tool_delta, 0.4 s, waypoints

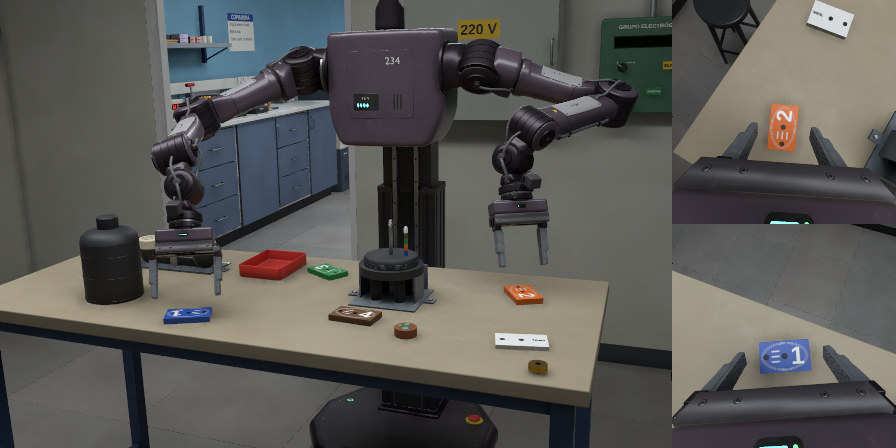R -306 445 1363, 4 89 -46, -100 1 -7, 110. L 363 424 1428, 3 93 -37, -100 0 -8, 74. Base. Camera 501, -1 23 97, 100 3 0

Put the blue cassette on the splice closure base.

R482500536500500500500 L500500500 B500500500
